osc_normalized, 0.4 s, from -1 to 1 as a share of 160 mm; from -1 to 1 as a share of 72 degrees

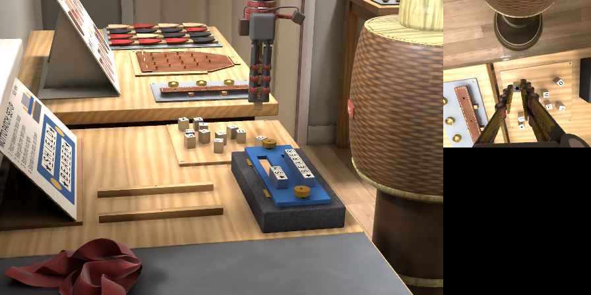R 409 -5 86, 1 0 -100, -6 100 0, 18. Camera 527 1555 555, -2 -93 -36, -100 2 1

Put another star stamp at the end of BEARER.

[-0.071, 0.494, 0.145, 0.000, 0.002, 0.383, 0.81]
